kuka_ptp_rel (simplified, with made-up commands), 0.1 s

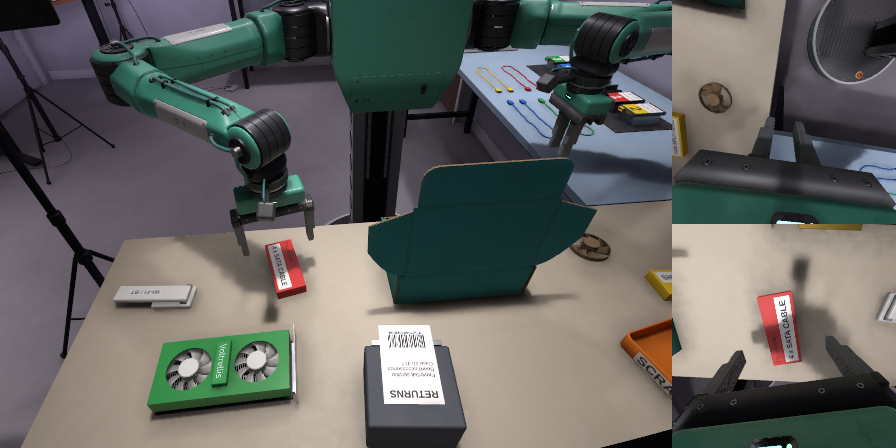R joints 90 55 -93 105 89 -87 36, 571 -297 82, 0 0 -100, 24 -97 0, 110. L joints 92 69 -82 132 -84 96 -26, 416 296 149, 0 0 -100, -100 -1 0, 26. Torso joints 597. Base. Camera 1067 -213 556, -74 4 -67, 7 100 -3

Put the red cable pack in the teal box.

R: PTP_REL {A1 -1.10, A2 -0.44, A3 -0.26, A4 -0.38, A5 -0.86, A6 0.95, A7 0.12}
R: GRIP(75.0)
